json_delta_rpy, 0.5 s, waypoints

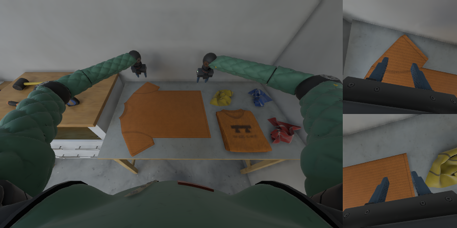R 911 -246 971, 26 0 -96, 0 -100 0, 55. L 1004 256 954, 33 0 -94, 0 -100 0, 55. Base. Head 0 53. Camera 142 0 1553, 60 0 -80, 0 -100 0

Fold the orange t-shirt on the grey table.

{"right": {"position": {"x": 53.1, "y": -7.1, "z": -106.1}, "rotation": {"roll": 0.1, "pitch": -4.6, "yaw": 0.1}, "grip": 0.41}, "left": {"position": {"x": 72.6, "y": -24.5, "z": -89.7}, "rotation": {"roll": 0.4, "pitch": -5.5, "yaw": -0.1}, "grip": 0.41}, "base": {"forward": -0.1, "left": 0.0, "turn_left": 0.0}, "head": {"pan": -0.1, "tilt": 0.0}}
